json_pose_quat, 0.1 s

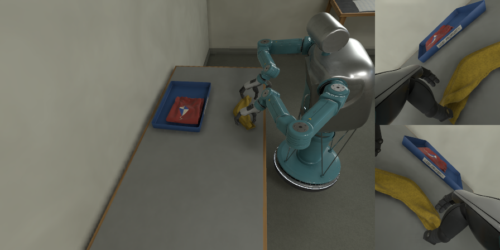R 487 11 36, 0 0 -100, 99 -11 0, 61, tips 15 9 124, 21 85 125, 4 84 125. L 494 234 36, 0 0 -100, -99 -17 0, 71, tips 15 -4 125, 21 -90 125, 4 -90 125. Base. Camera 509 1142 962, 25 -65 -72, -97 -23 -12
{"right": {"position": [0.487, 0.011, 0.036], "rotation": [0.001, -0.745, -0.667, -0.002], "gripper": 0.061, "thumb": [0.015, 0.009, 0.124], "index": [0.021, 0.085, 0.125], "middle": [0.004, 0.084, 0.125]}, "left": {"position": [0.494, 0.234, 0.036], "rotation": [0.001, 0.765, -0.644, 0.000], "gripper": 0.071, "thumb": [0.015, -0.004, 0.125], "index": [0.021, -0.090, 0.125], "middle": [0.004, -0.090, 0.125]}, "base": [0.000, 0.000, 0.000]}

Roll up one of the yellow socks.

{"right": {"position": [0.488, 0.007, 0.057]}, "left": {"position": [0.494, 0.232, 0.057], "rotation": [-0.001, 0.759, -0.651, -0.003], "index": [0.021, -0.090, 0.126]}}
